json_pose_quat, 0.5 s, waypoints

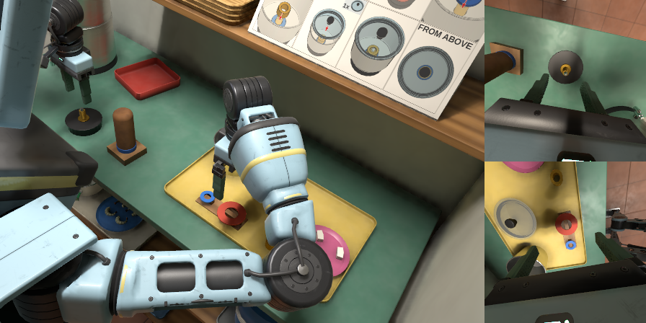R 491 -256 880, 1 0 -100, -100 -7 -1, 110. L 443 232 854, 0 0 -100, 0 100 0, 61. Base. Camera 9 -576 1505, 59 38 -71, 63 -77 12
{"right": {"position": [0.491, -0.256, 0.880], "rotation": [0.003, -0.730, 0.683, -0.006], "gripper": 0.110}, "left": {"position": [0.443, 0.232, 0.854], "rotation": [0.000, 0.000, -1.000, 0.000], "gripper": 0.061}, "base": [0.000, 0.000, 0.000]}

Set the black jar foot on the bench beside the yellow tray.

{"right": {"position": [0.491, -0.257, 0.879], "rotation": [0.003, -0.728, 0.686, -0.003]}, "left": {"position": [0.444, 0.233, 0.817], "rotation": [-0.002, 0.000, -1.000, 0.001], "gripper": 0.041}, "base": [0.000, 0.000, 0.001]}
